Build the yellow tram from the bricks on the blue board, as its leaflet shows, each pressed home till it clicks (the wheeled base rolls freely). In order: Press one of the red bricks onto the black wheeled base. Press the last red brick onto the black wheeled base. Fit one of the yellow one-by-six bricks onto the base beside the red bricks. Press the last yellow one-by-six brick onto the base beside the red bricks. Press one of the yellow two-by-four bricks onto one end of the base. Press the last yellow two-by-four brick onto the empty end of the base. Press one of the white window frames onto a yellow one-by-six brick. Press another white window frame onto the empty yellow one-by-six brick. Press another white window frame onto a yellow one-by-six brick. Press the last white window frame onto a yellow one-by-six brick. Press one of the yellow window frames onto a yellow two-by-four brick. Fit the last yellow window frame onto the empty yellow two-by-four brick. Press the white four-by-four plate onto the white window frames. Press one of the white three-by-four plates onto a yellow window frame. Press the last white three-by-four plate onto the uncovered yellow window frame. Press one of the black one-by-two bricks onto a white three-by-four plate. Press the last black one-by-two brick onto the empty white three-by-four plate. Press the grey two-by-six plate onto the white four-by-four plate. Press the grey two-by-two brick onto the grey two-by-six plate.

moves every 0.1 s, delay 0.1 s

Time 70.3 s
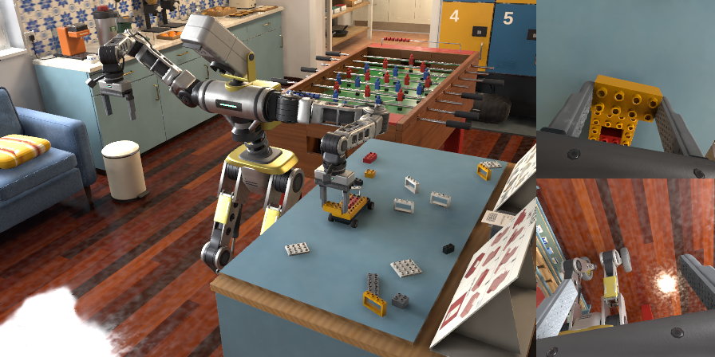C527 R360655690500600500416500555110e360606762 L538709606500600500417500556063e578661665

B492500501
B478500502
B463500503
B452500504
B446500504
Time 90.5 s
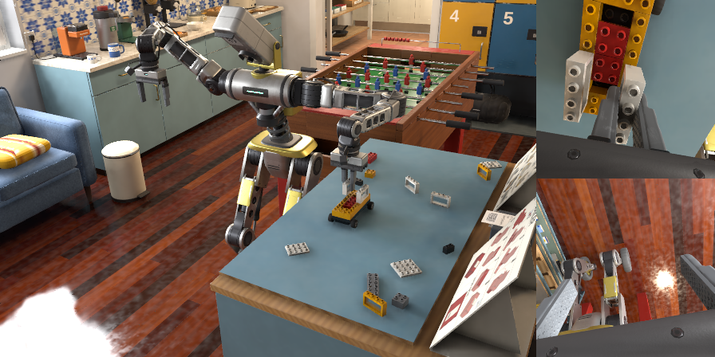C527 R384655723500600500415500553110e382606795 L553712640500600500416500555015e599658695

hold
hold
L500499500
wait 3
L500503500
L501505500
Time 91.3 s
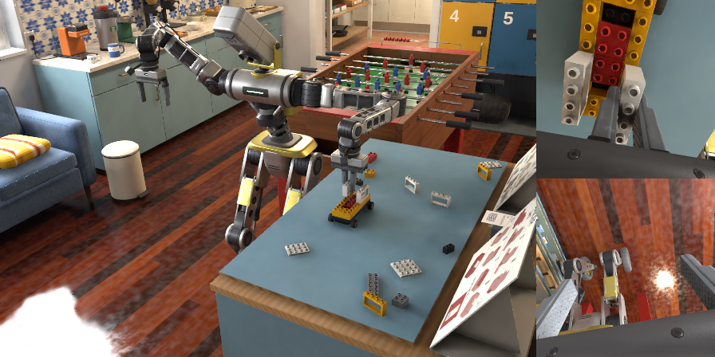C527 R384655723500600500415500553110e382606795 L554712640500600500416500554015e599658695

L501505500
L500504500
L500504500
L500504500
L500504500
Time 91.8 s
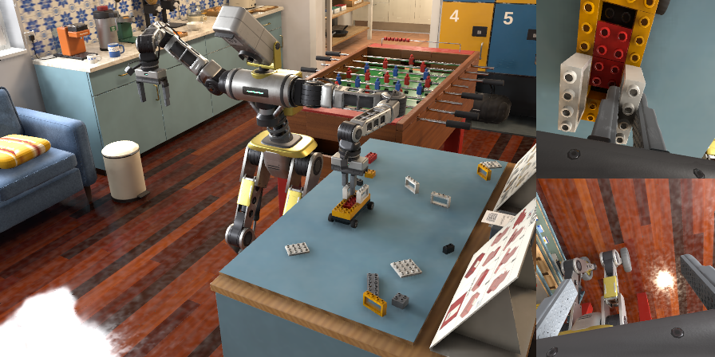C527 R384655723500600500415500553110e382606795 L554715640500600500416500554015e599658695

L500506501
L500509501
L500511501
hold
hold
